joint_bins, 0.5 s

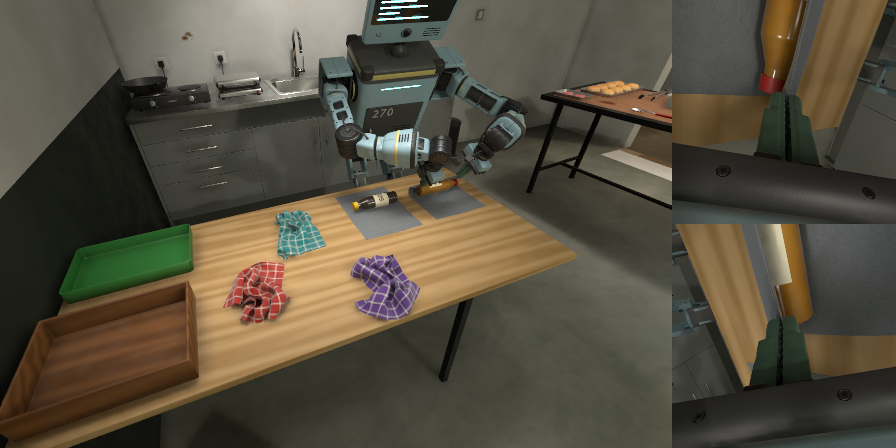R joints 95 10 -77 73 -82 102 -29, 449 -13 70, -50 10 -86, 86 7 -50, 2. L joints 90 35 -71 91 -79 102 -26, 432 157 71, -49 -19 -85, -86 -8 51, 2. Torso joints 421. Base. Camera 1417 -605 681, -79 19 -59, 27 96 -4

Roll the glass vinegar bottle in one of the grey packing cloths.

133 121 120 105 137 129 115 0 129 120 127 108 130 134 118 0 128 128 128 128
